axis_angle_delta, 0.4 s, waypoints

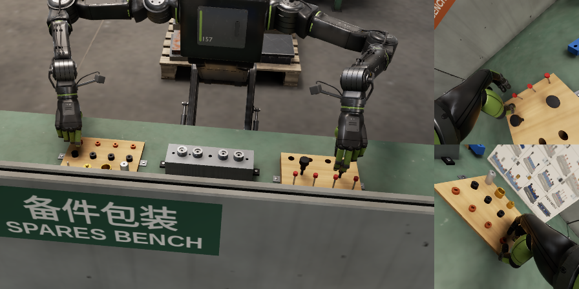R 453 -411 822, 0 0 -100, 96 27 0, 12, tips 17 28 106, 18 66 108, 6 43 74, -10 40 66, -22 39 60. L 569 361 946, 0 0 -100, -100 -1 0, 37, tips 15 -21 124, 24 -73 125, 6 -72 125, -10 -40 66, -21 -39 59. Base. Camera 1545 74 1869, -73 -3 -68, -8 100 4

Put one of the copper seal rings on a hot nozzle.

right position: 0.0 -0.1 0.0; rotation: -0.44 -0.74 -0.51 0.1; gripper: 1.2; thumb: 0.0 0.0 0.0; index: 0.0 0.0 0.0; middle: 0.0 0.1 0.0; ring: 0.0 0.0 0.0; little: 0.1 0.0 0.0
left position: 0.2 0.2 -0.8; rotation: 0.66 -0.71 0.25 0.2; gripper: 3.6; thumb: 0.0 0.0 0.0; index: 0.0 0.0 0.0; middle: 0.0 0.0 0.0; ring: 0.0 0.0 0.0; little: 0.1 0.0 -0.1
base: 0.0 0.0 0.0
